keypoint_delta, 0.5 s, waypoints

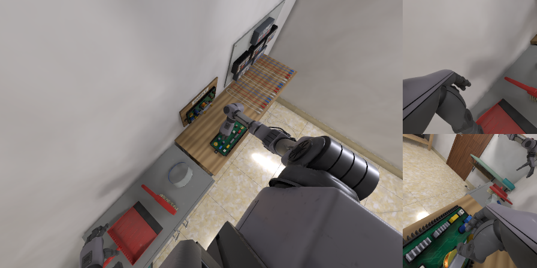R 181 910 345, 0 100 1, -47 1 -88, 29, tips 23 25 124, 22 69 125, 5 69 125, -11 40 66, -27 38 59. L -384 691 -213, -9 100 -1, 63 4 -78, 96, tips 15 12 123, 26 -105 124, 5 -106 125, -16 -106 122, -40 -102 103. Base. Camera 1805, 0 93 36, 100 0 0

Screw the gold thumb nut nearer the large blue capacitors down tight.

R493498503459500507539499492t487498500i500501501r500500500l500500499 L499500501499500500498500499 B500500500
